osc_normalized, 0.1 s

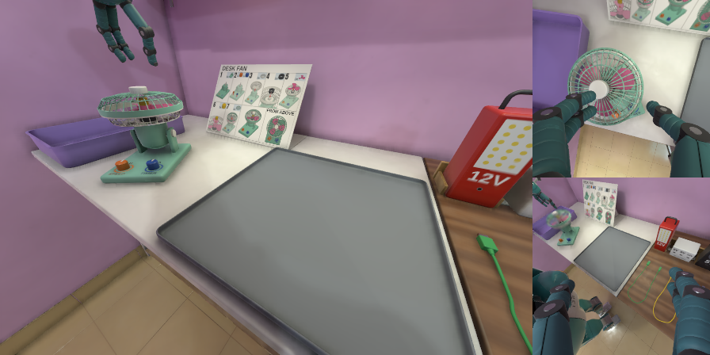R 308 -188 426, 39 63 -67, 79 -60 -11, 126, tips 0 -75 146, 12 74 147, -12 74 147. L 305 637 281, 17 20 -97, 39 -91 -12, 70, tips 0 44 146, 12 -43 147, -12 -42 147. Base. Head 46 32. Camera 170 64 259, 59 61 -53, 72 -70 0

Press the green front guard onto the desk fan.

[0.000, 0.000, 0.000, 0.000, 0.000, 0.000, -1.00, 0.000, 0.000, 0.000, 0.000, 0.000, 0.000, 0.000, 0.000, 0.000, 0.013, -0.109, 0.058, 0.092, -0.074, -0.033, -0.11, 0.000, 0.000, 0.000, 0.000, 0.000, 0.000, 0.000, 0.000, 0.000, 0.000, 0.000, 0.000, 0.000, 0.000]
